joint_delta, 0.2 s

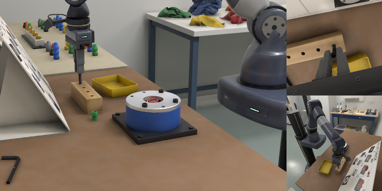R joints 33 50 66 0 63 -28, 520 -300 952, 0 -1 -100, -10 -100 0, 12. Torso joints 538. Base. Camera 1043 947 1329, -48 -81 -33, -86 51 0

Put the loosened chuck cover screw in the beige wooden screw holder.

R500508505500487500488 B500500500
